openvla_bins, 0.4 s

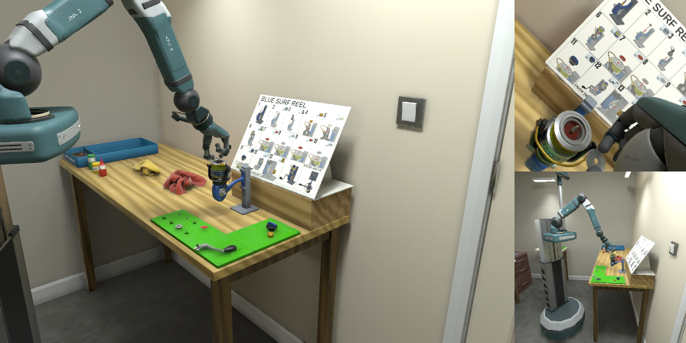R -130 -38 1324, 0 95 30, 76 -20 63, 10, tips 18 29 107, 18 63 108, 6 44 68. Base. Camera 1391, 0 -95 -30

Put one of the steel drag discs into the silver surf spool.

131 117 158 129 118 124 19 128 128 128 128 128 128 128 128 128 128 128 128
